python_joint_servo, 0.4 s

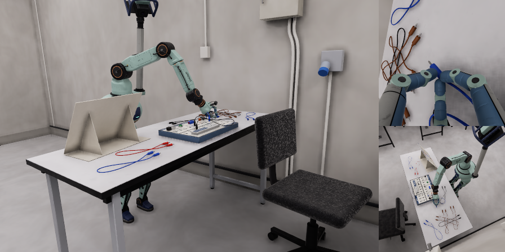R joints -19 57 92 99 35 33, 526 357 784, 20 70 -68, -18 -66 -73, 5, tips 0 -17 147, 7 1 142, -7 1 142. Torso joints 277. Base. Camera 1603 -1239 1174, -62 75 -23, 78 63 -3
arm.servo_j([-0.336, 0.987, 1.597, 1.730, 0.613, 0.573])
arm.gripper.move(0.005)
arm.move_thumb(0.000, -0.017, 0.147)
arm.move_index(0.007, 0.001, 0.142)
arm.move_middle(-0.007, 0.001, 0.142)
torso.move(0.277)
base.move(0.000, 0.000, 0.000)

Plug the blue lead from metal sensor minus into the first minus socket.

arm.servo_j([-0.303, 0.913, 1.598, 1.588, 0.681, 0.310])
arm.gripper.move(0.000)
arm.move_index(-0.002, 0.000, 0.138)
arm.move_middle(0.002, 0.000, 0.138)
